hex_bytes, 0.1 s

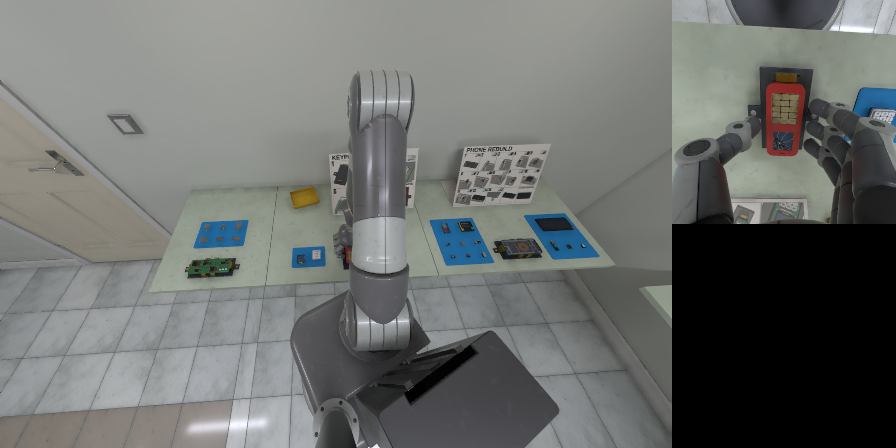R 66 859 471, 0 100 0, -100 0 -6, 59, tips 0 -42 175, 30 40 178, 0 40 178, -30 40 178. Base. Head -28 55. Camera 916, 0 82 57, 100 0 0

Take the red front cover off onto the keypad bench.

7FD7F8817800800800914800800800800800800800800800800800800800800800800800
